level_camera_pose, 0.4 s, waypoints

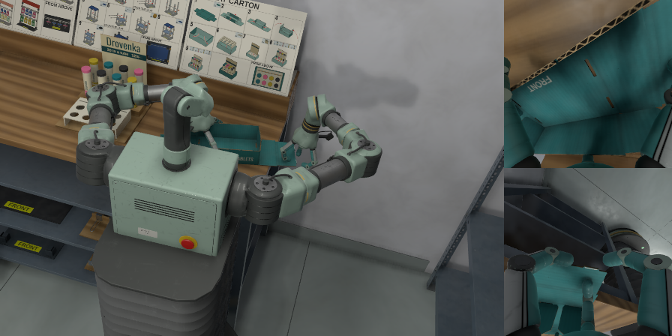R 287 1234 1394, -15 99 -1, -24 -5 -97, 47, tips 0 -32 133, 28 16 132, -27 15 132. L -35 1214 1416, 21 98 1, -98 21 -3, 142, tips 0 109 127, 95 -55 129, -95 -55 129. Base. Camera 1232, 7 68 73, 99 -11 0
R572809599485599499476495403047t500500500i500500500m500500500 L491804604521598501402521497142t500500500i500500500m500500500 B500500500

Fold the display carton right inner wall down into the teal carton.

R569809599484599499476495403047i501500500 L492806604528596500404528498142t500497502i501499499m499499499
